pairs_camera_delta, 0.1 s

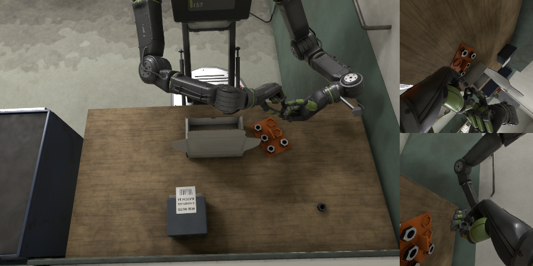R 265 -83 901, 72 53 45, 50 -84 19, 9, tips 16 30 124, 15 64 125, 7 45 63, -10 43 56, -22 42 51. L 284 -76 906, -97 -1 -23, 18 -65 -74, 22, tips 15 -21 124, 15 -73 126, 6 -44 73, -10 -41 62, -22 -39 58. Base. Camera 1774, -4 -39 -92

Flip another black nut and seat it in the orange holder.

R: position x=+0 y=+0 z=+0 grip=-9 thumb thumb_x=+1 thumb_y=+14 thumb_z=-4 index index_x=+2 index_y=-13 index_z=-4 middle middle_x=+0 middle_y=+0 middle_z=+1 ring ring_x=+0 ring_y=+0 ring_z=+0 little little_x=+1 little_y=+0 little_z=+0 | L: position x=+3 y=+1 z=+0 grip=+1 thumb thumb_x=+0 thumb_y=+1 thumb_z=+0 index index_x=+0 index_y=+0 index_z=+0 middle middle_x=+0 middle_y=+0 middle_z=+0 ring ring_x=+0 ring_y=+0 ring_z=+2 little little_x=+0 little_y=+0 little_z=+0
